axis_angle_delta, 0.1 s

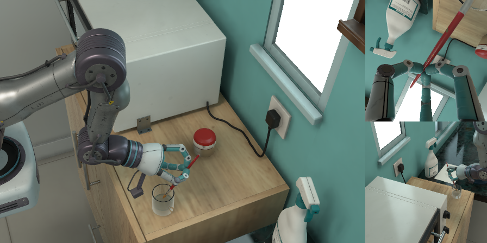R 463 -131 150, 86 -28 -43, 32 95 3, 3, tips 0 -12 111, 5 3 111, -6 3 111. Camera 135 -741 1030, 31 62 -72, 91 -41 4

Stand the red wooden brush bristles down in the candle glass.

position: -0.5 0.2 -1.6; rotation: 0.35 0.94 -0.03 0.1; gripper: 0.0; thumb: 0.0 0.4 -0.2; index: -0.5 -0.3 -0.4; middle: 0.5 -0.3 -0.4
